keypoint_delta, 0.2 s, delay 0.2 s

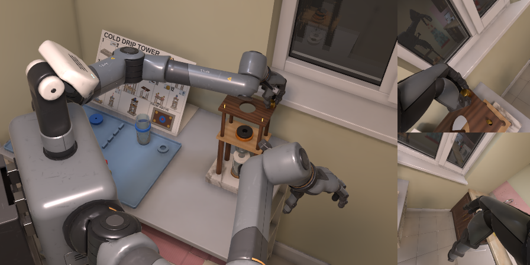R 285 978 733, 0 100 0, 92 0 40, 96, tips 17 -13 122, 29 106 123, 6 107 125, -18 107 121. L 268 1153 1247, 0 100 -1, -69 0 -72, 16, tips 17 -30 124, 25 -62 125, 6 -63 124, -13 -42 57. Base. Camera 2315, 2 72 69, 100 -3 0

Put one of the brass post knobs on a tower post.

R499500500 L499501501501501522493501477t501488497i499507498m500504498r500501501 B500500500
